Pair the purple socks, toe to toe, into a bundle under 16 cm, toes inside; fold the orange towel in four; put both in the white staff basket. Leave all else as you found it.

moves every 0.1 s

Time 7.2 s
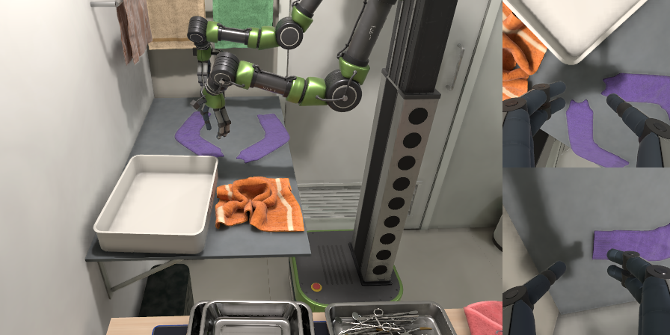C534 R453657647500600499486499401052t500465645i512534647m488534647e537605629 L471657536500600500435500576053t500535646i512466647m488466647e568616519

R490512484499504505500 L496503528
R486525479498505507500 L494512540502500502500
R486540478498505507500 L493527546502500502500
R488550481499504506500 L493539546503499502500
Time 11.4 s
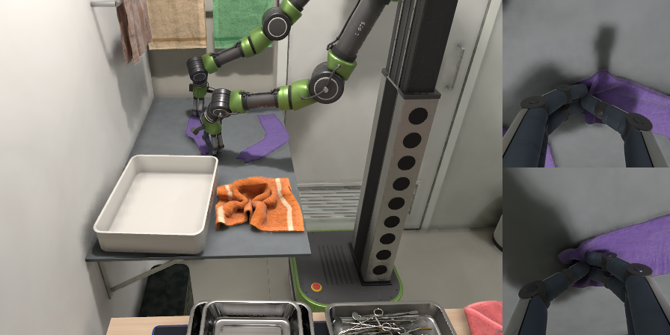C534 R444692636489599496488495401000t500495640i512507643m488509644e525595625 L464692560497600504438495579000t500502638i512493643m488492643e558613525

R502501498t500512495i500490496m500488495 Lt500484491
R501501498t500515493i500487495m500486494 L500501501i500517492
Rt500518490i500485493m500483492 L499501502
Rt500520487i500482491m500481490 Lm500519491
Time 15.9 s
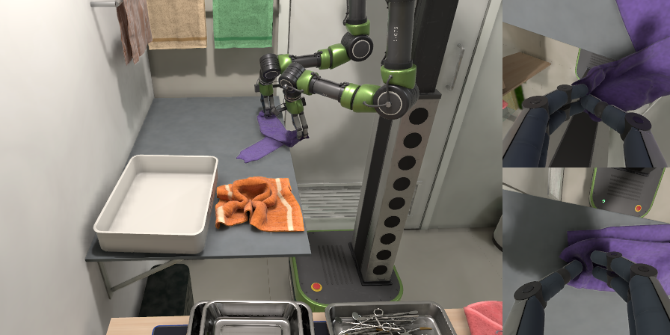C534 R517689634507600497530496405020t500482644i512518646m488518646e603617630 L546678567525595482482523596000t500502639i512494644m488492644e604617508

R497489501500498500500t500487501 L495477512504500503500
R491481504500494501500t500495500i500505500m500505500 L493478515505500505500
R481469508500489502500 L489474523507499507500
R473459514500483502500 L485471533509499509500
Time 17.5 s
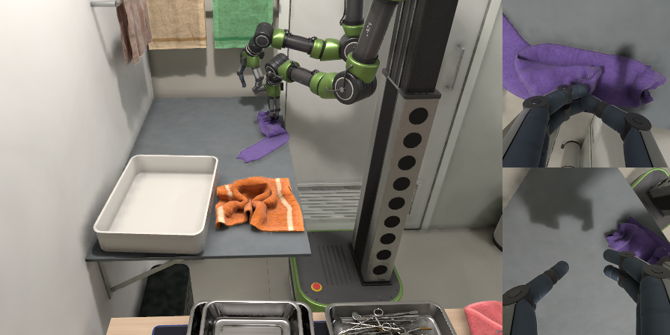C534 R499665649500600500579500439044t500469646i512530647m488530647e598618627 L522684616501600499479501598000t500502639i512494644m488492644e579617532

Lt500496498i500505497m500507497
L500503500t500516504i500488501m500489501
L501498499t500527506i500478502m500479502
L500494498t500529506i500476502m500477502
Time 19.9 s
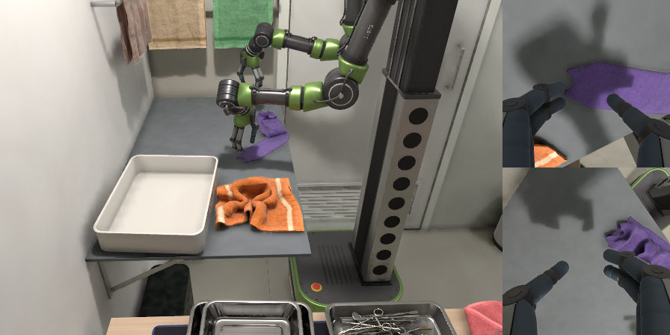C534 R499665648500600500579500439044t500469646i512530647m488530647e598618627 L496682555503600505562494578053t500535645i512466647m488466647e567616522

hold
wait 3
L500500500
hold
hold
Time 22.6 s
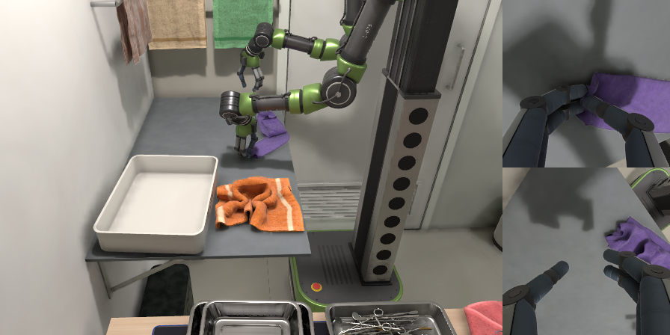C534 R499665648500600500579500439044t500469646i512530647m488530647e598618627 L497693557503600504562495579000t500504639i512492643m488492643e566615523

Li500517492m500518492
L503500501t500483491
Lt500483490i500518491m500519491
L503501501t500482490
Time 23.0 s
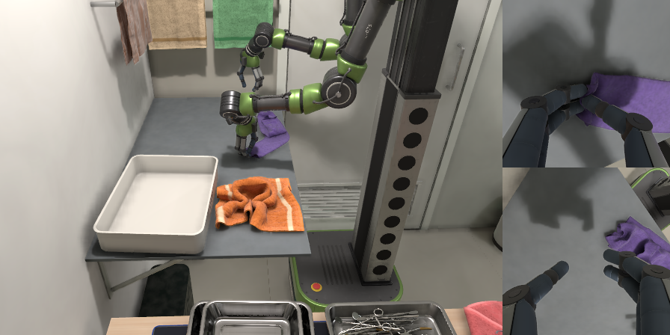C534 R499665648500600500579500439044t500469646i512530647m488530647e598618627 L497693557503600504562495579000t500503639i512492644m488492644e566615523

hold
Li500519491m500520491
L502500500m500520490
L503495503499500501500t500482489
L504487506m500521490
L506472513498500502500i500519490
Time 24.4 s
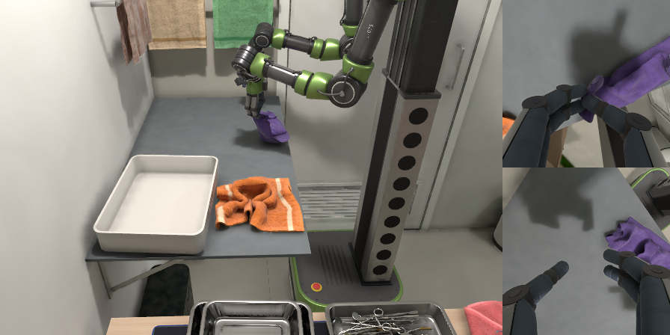C534 R499665648500600500579500439044t500469646i512530647m488530647e598618627 L505664580500600499552501585000t500503640i512493644m488492645e573617527

L522491557501478500500
L522503557501476500500i500519490
L521514556501474500500
L520526552501473500500
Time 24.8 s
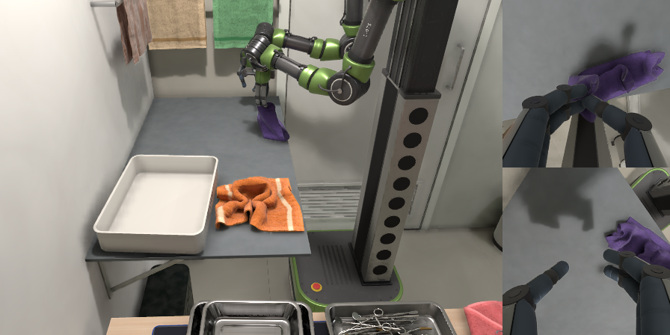C534 R499665648500600500579500439044t500469646i512530647m488530647e598618627 L513663601500600499526501597000t500503640i512493644m488492645e575617530

L518535547501472500500
L516543540501472501500
L513546534501473501500
L511541525501478501500
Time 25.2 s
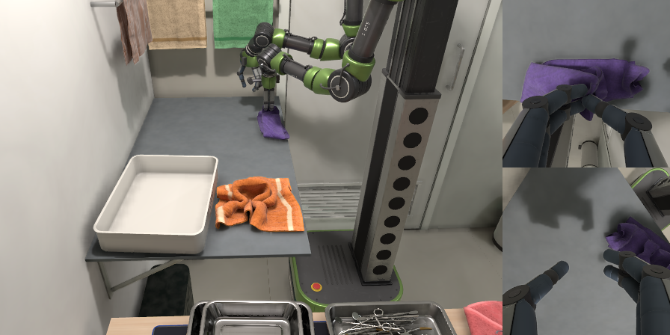C534 R499665649500600500579500439044t500469646i512530647m488530647e598618627 L518676616500600499494501600000t500503640i512493644m488492645e576616534

L507532517501484501500t500481489
L504519508501491501500t500491495i500510495m500511494
L502508503500495500500t500511503i500492500m500493500
L501500499500498500500t500525505i500480502m500480501
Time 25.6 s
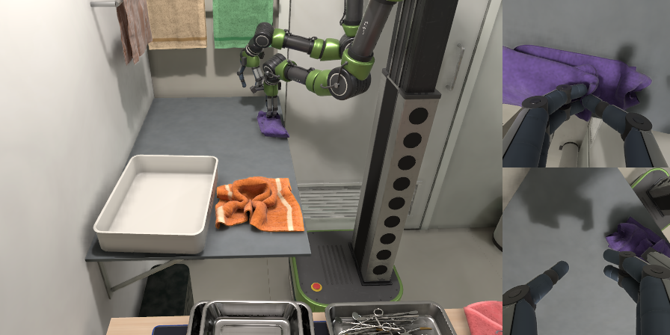C534 R499665649500600500579500439044t500469646i512530647m488530647e598618627 L520684621500600500480500598000t500504640i512493644m488492645e576616536

L501496498t500528506i500478502m500478502
R501499499 L501489496501501500500t500519503m500484502
L501482493502503500500t500504501i500496501m500496501
L502471483504507500500t500507500i500493500m500493500
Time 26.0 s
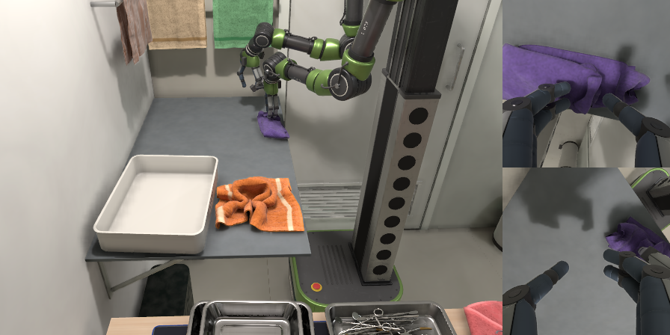C534 R499665649500600500579500439044t500469646i512530647m488530647e598618627 L520682620500600500479500598041t500530645i512472646m488472647e577616535

L502465471506510500500i500493500m500493500
L503470455508514500500
L503481444509517500500i500497500
L504499440510519500500
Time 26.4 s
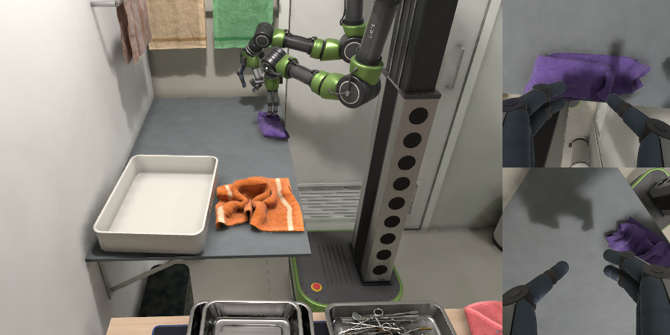C534 R499665649500600500579500439044t500469646i512530647m488530647e598618627 L520672611501600507491493599053t500535645i512466646m488466647e583618525

L503513444510518500500
L503519458508514501500
L502518473506509501500
L501511487503505501500
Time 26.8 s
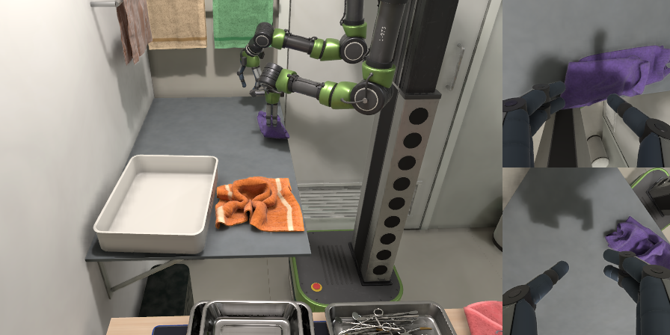C534 R499665648500600500579500439044t500469646i512530647m488530647e598618627 L521676593502598519511481598054t500536645i512465646m488465647e590619518

hold
hold
hold
hold
L502504500
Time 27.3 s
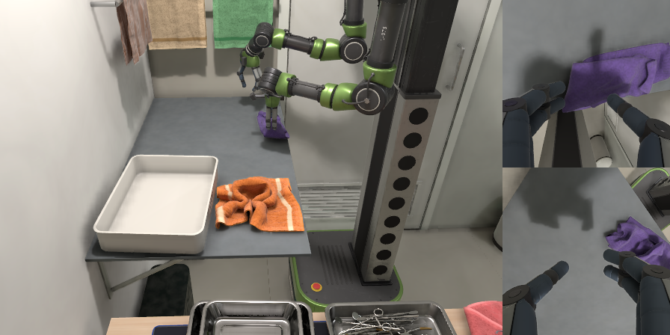C534 R499665648500600500579500439044t500469646i512530647m488530647e598618627 L521678592503598520513480597054t500536645i512465646m488465647e590619518

L503509501
L506519502
L507525503
L507528503
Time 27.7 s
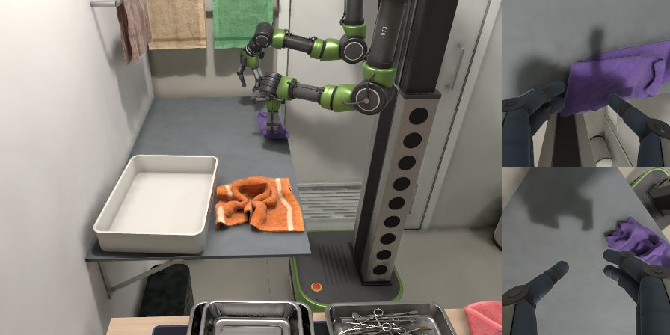C534 R499665648500600500579500439044t500469646i512530647m488530647e598618627 L522683592503598520513480597054t500536645i512465646m488465647e590619518

L506526503
L504520501
L503513501t500496500i500504500m500504500
L502507501t500488498i500509499m500510499
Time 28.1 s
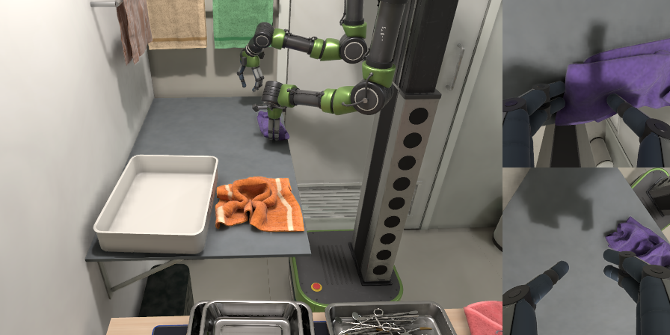C534 R499665648500600500579500439044t500469646i512530647m488530647e598618627 L524690593503598520513480597053t500535645i512466646m488466647e590619518

Lt500475493i500519496m500520496
L501503502t500466486i500527492m500528492
L501501502t500471487i500525492m500525492
L501501503t500483493i500518494m500517494
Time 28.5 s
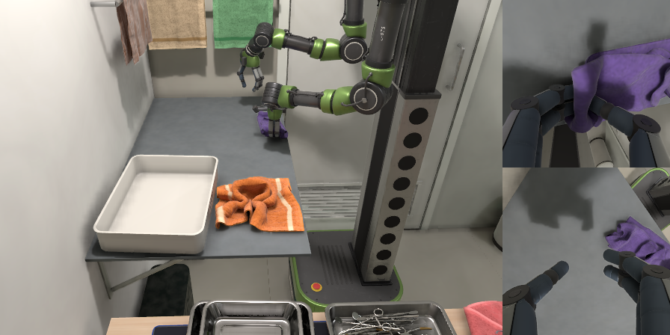C534 R499665648500600500579500439044t500469646i512530647m488530647e598618627 L524691594503598520513480597004t500508637i512487642m488487642e589619519

Lt500490497i500512497m500512497
L502501502t500489497i500512497m500512497
L502501502t500485494i500515495m500515495
L502501503t500483491i500517493m500517493
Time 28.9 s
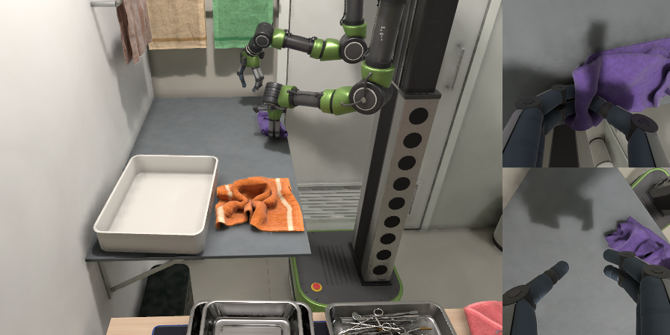C534 R499665648500600500579500439044t500469646i512530647m488530647e598618627 L524691594502598520513480597004t500508639i512488643m488488643e589619519

L501501503t500481490i500519492m500519492
L501501503
L501501503m500519492
L501502502
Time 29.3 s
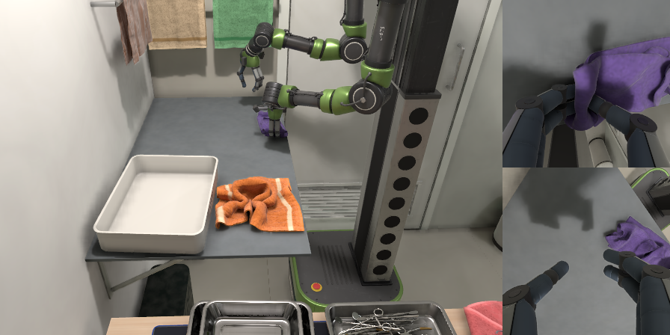C534 R499665648500600500579500439044t500469646i512530647m488530647e598618627 L524692595503598520513480597003t500508640i512488644m488488644e589619519

L501502502
L501502502
hold
L501502502
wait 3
L500497504498500500500
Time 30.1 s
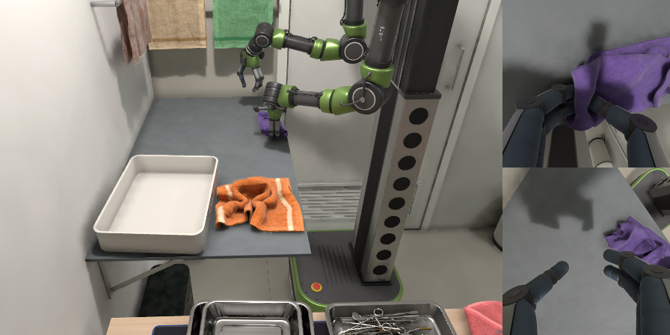C534 R499665648500600500579500439044t500469646i512530647m488530647e598618627 L524692596503598519513480597003t500508640i512488644m488488644e588619519

L500490507496500500500
L499478514492500501500i500520491
L498467519489500501500t500480489m500520491
L497460526489500501500
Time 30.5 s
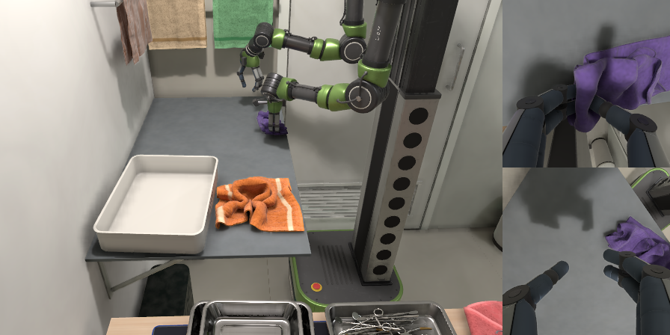C534 R499665648500600500579500439044t500469646i512530647m488530647e598618627 L524688598502599514513486598003t500508640i512488644m488488644e586618521

L496459530490500501500
L496464536492499502500
L495471541494497501500i500520491
L494483545497495501500
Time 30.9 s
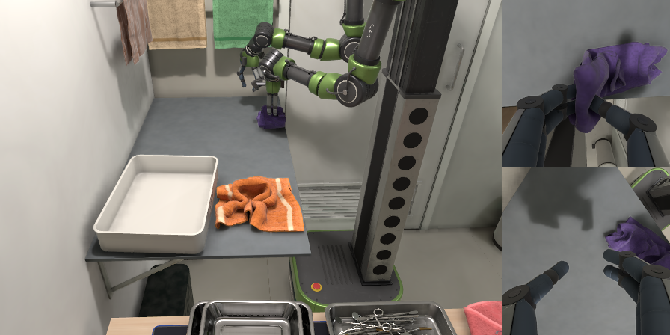C534 R499665648500600500579500439044t500469646i512530647m488530647e598618627 L522674610501600501512499599003t500508640i512488644m488488645e579617529

L494496546499492500500
L494510543500491500500
L495521537500490501500
L497524527500491501500
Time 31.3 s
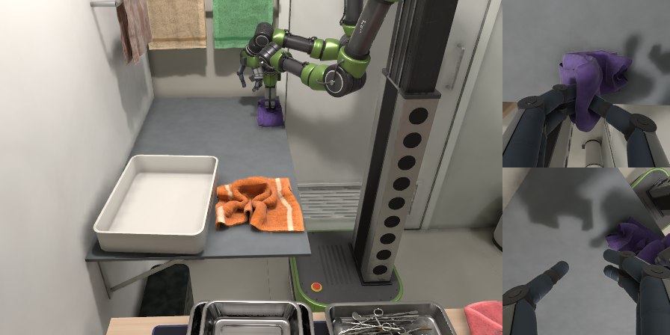C534 R499665649500600500579500439044t500469646i512530647m488530647e598618627 L519676625501600500503500600003t500508640i512488645m488488645e572614540

L499521518500493501500
L500513509
hold
hold
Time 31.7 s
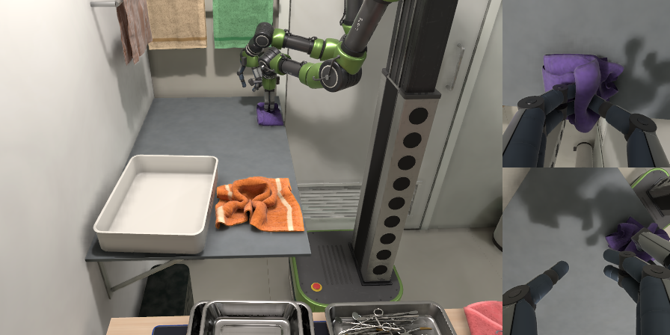C534 R499665649500600500579500439044t500469646i512530647m488530647e598618627 L519681630500600499496501600003t500508640i512489645m488488645e571613544

Lm500520490
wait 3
L501499499m500520491
L501498499t500490495i500511495m500511495
L501497499t500510503i500493500m500493500
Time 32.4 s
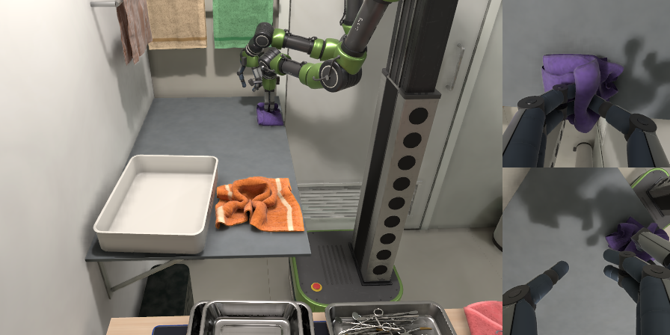C534 R499665649500600500579500439044t500469646i512530647m488530647e598618627 L519681630500600500497500600003t500508640i512488645m488488645e571613544

L501495498t500524505i500480502m500480502
L501489495t500527505i500477502m500478502
L502481490i500483502
L502469477t500508500i500493500m500493500
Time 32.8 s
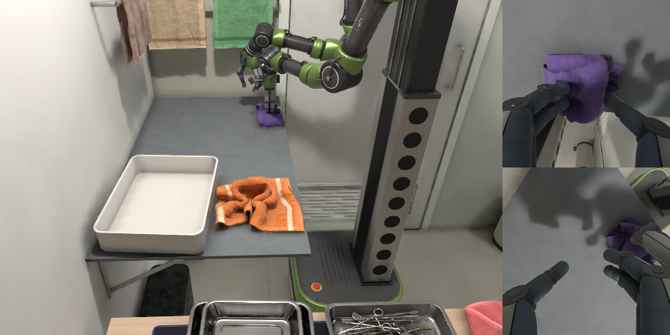C534 R499665649500600500579500439044t500469646i512530647m488530647e598618627 L519678629500600500497500600048t500533645i512468647m488469647e571613543

R501498498t500496500i500504500m500504500 L503461463500499500500t500501500
R503494492500498500500t500493500i500507500m500507500 L504460446500498500500
R504489482500495500500 L505465435500497500500t500503500i500496500m500496500
R508485465500492500500 L506473426500496500500
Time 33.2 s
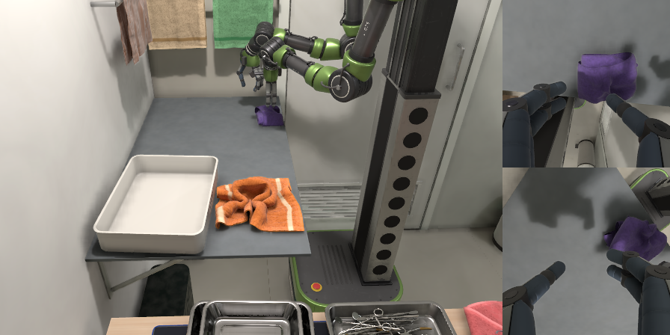C534 R499663647500600500580500440055t500463646i512535647m488535647e599618627 L520666614500600500495500600052t500535645i512466646m488466646e578617532

R510483449500489501500 L506480422500495500500m500497500
R513485435500488501500 L506486420499493500500
R515490426500487501500 L506490420499490500500
R516495423500488500500 L503493420499488499500
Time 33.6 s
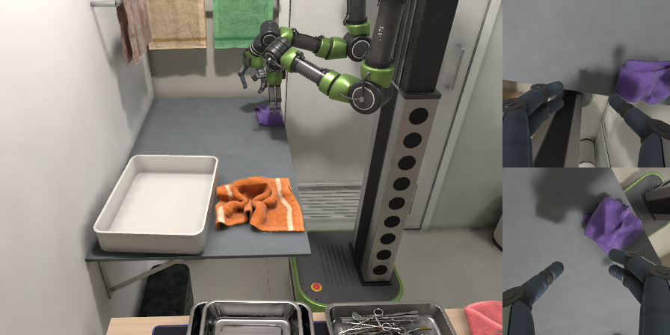C534 R503659627499600500587501451057t500462645i512536647m488537647e603617631 L521660588499600501487499599058t500538645i512463646m488463646e591619517

R516499422500488500500 L499496421499485499500
R515501422499489500500 L490499422499484500500
R515503421499489500500 L482501424499482500500
R515505421499489500500 L475503425499482500500
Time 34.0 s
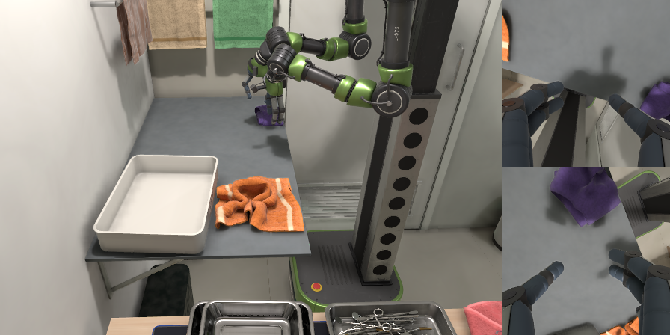C534 R508658605499600501592501462057t500462645i512536647m488537647e600617635 L520659565500600501472499596058t500538645i512463646m488463646e603618513

R516506421499489500500 L472504426499481500500
R516508422499489500500 L474505424499481500500
R516509422499489500500 L479506423499481500500
R515510421499489500500 L485506421499481500500
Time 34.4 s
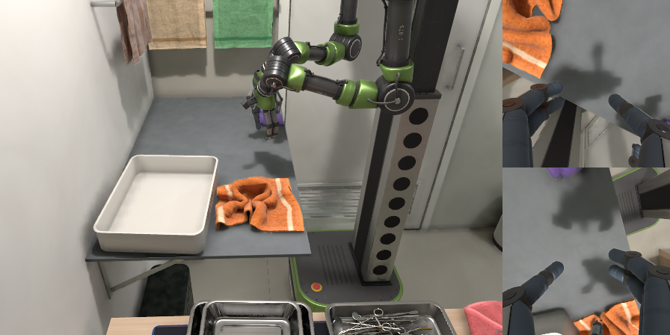C534 R513661575498600501597502476057t500462645i512536647m488537647e591618632 L510660537500600501450499587058t500538645i512463646m488463646e604618517

R515511421499489500500 L491507420499481500500
R516513422499490500500 L498508420499481501500
R516515423499489500500 L504509420498480500500
R516517424500489500500 L511510421498479500500
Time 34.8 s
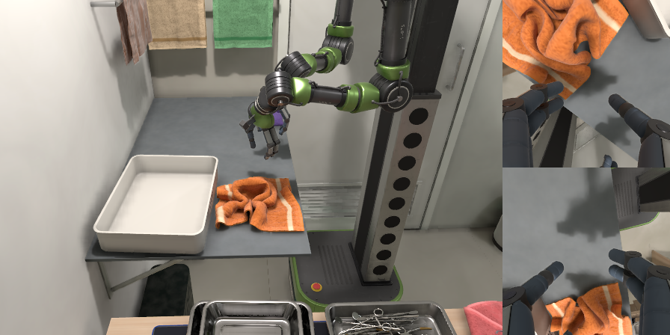C534 R518665552498600500599502486058t500462645i512536647m488537647e582618620 L508663514500600501435499576058t500538645i512463646m488463646e603618522

R515519425500488500500 L516511422499477500500
R514524429499488500500 L523513424499476500500
R513528436499488500500 L528515426499473500500
R511528451499489500500 L534519430498469500500
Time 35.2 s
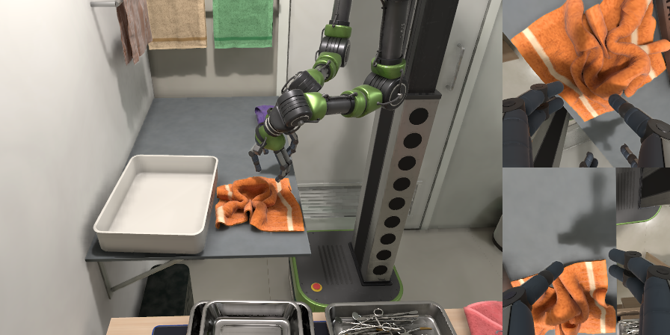C534 R523673525498600501600502502058t500462645i512536647m488537647e576615604 L515667485500600501415499553058t500538645i512463646m488463646e600618525

R508524466499491500500 L537523435499465500500
R505516483 L537527445499461501500
L532529456499460501500
R501502499 L523525471499466501500
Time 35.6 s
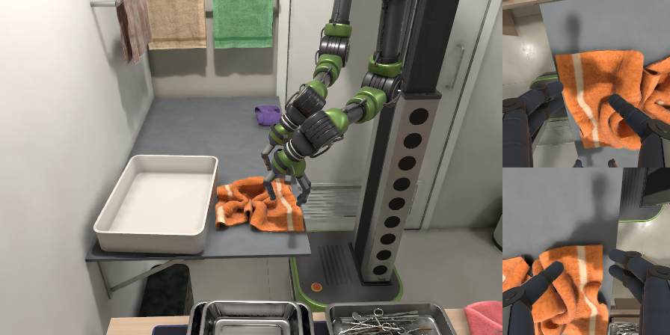C534 R525680515498600500600502509058t500462645i512536647m488537647e575612597 L527675465499600501401498513058t500538645i512463646m488463646e600617529

L514518483499475501500
L506510492499486501500
L503505497
hold
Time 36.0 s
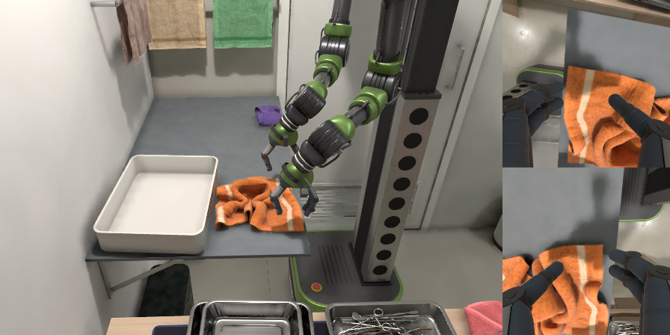C534 R525680515498600500600502509058t500462645i512536647m488537647e575612597 L530680461497600501400497491058t500538645i512463646m488463646e600617531

L501500501499499500500
L501499501
hold
hold
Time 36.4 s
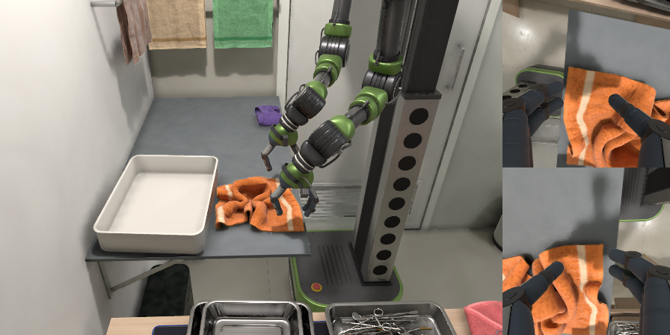C534 R525680515498600500600502509058t500462645i512536647m488537647e575612597 L530680461497600500401497490058t500538645i512463646m488463646e600617532

hold
hold
R500500502 L501499502
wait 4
R501503500500501501500 L501504501500501500500
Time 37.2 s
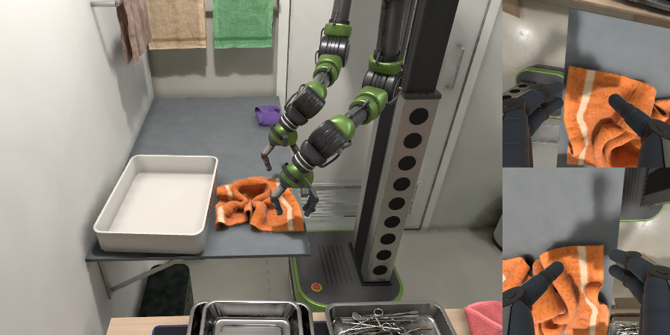C534 R525680516498600500600502509058t500462645i512536647m488537647e575612597 L530680461497600500401497490058t500538645i512463646m488463646e601617532

R500508498500503501500 L501509500500503500500
R499517495500505500500 L500517499500506500500
R498524492500507500500 L500523499500507500500
R498527493500507500500 L500526499500507500500
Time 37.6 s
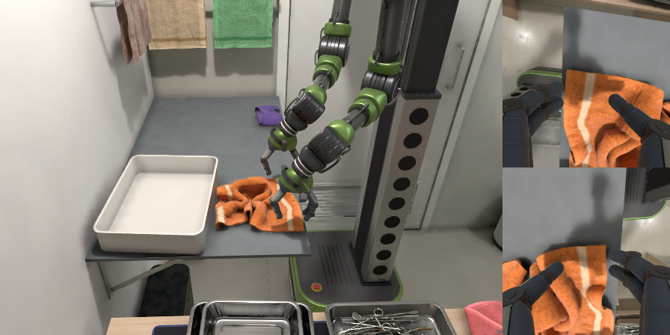C534 R524684514498600500600502506058t500462645i512536647m488537647e574611594 L530684461498600500400498494058t500538645i512463646m488463646e599617530

R498524494 L500524499500505500500
R500517498500503500500 L500518500
R501511500t500504500i500496500m500496500 L501511501t500496500i500504500m500504500
R500505501t500510499i500493499m500493499 L500505502t500492499i500506499m500506499
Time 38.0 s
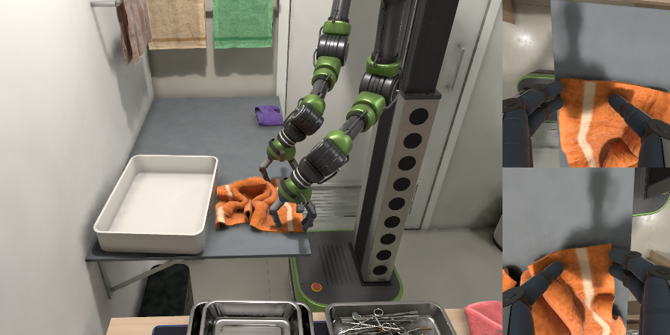C534 R523691512498600501600502500057t500462645i512536647m488536647e572608589 L529692460498600500400498500057t500537645i512463646m488463646e598618528

Rt500523494i500483496m500482496 L499503502t500479495i500516497m500516497
R498504501t500534488i500473493m500472493 Lt500468489i500526494m500526494
R496504501t500531488i500473493m500471492 L497502500t500469488i500526493m500528493
Rt500521491i500479494m500477493 L496501500t500477490i500522493m500524493
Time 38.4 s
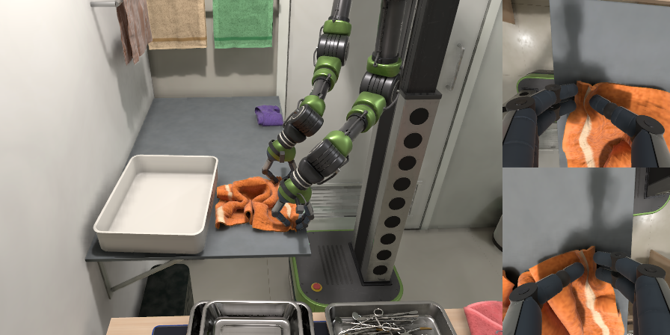C534 R523693512498600500600502500004t500493637i512513641m488514642e571608588 L529693460498600500400498500007t500508637i512485642m488485642e598618528

R497500501t500512496i500485496m500484496 Lt500486496i500516496m500517496
R498499502t500512496 L498499502
R498500502t500513495i500485496m500484495 L498499502t500485494i500515495m500516495
R497501502t500516493i500484494m500482493 Lt500483492i500518493m500518493
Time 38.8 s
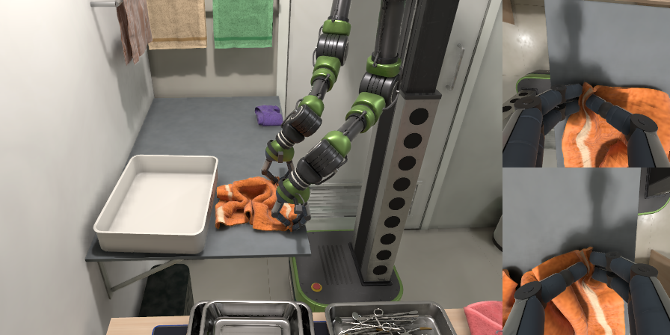C534 R522692512498600500600502500002t500493639i512511643m488513643e571608588 L528692460498600500400498500003t500507639i512487643m488487644e597618527

R496501502t500517491i500483493m500481492 L497501501t500482491i500519493m500519492
Rt500518491i500482492m500480492 L497501501m500520492
R496502502 L497502501t500482490i500519492
L497502501t500481489i500520491m500521491
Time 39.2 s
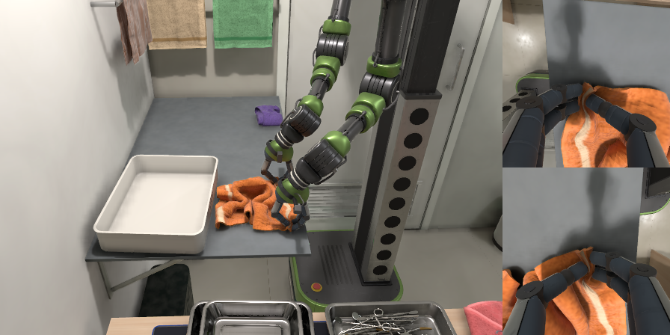C534 R522692512498600500600502500002t500493639i512512643m488513644e570608587 L528692460498600500400498500003t500507640i512488644m488487644e597618527

Rt500518490i500481492m500479491 L497502501500501501500
L497502501
R497503501
L497503501
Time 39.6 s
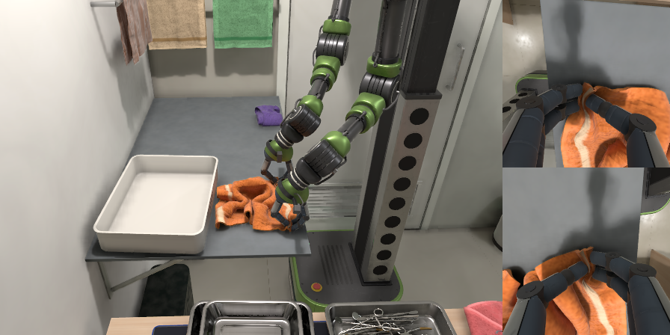C534 R521692512498600500600502500002t500493640i512512644m488513644e570607587 L527692460497600500400497501003t500507640i512488644m488487644e597618527

Ri500480492
hold
hold
R497501502i500480491 L497500501
R497497502t500519490 L497496501
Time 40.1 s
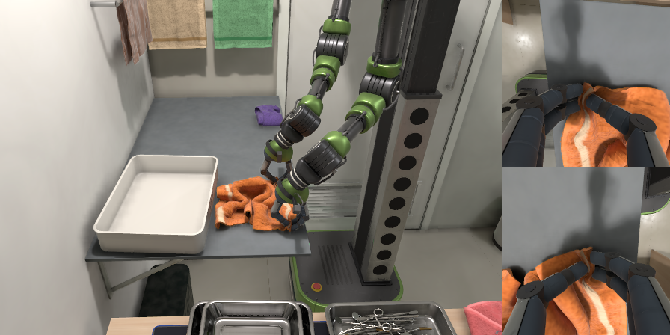C534 R521692512498600500600502500002t500493640i512511644m488513644e570607587 L527692460497600500400497501003t500507640i512488644m488487644e597618527

R497487502 L498487501
R499477502t500519489m500478490 L499476501
R501471501t500520489i500480491 L501471502t500480489i500520491
R503473502 L502472502
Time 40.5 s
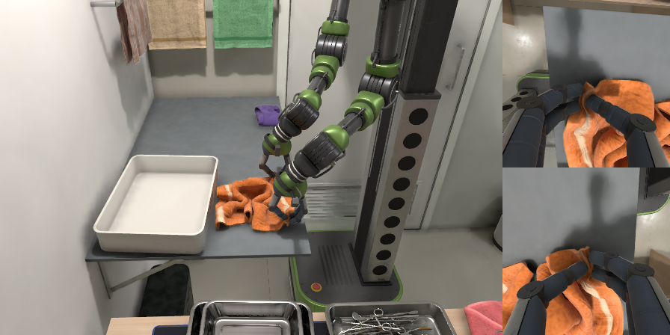C534 R520687512498600500600502500002t500493640i512511644m488512645e571609590 L526687460497600500400497501003t500508640i512488644m488488645e598618528

R503481501 L502481502
Ri500480490 Lm500521490
Rm500478489
Li500521490
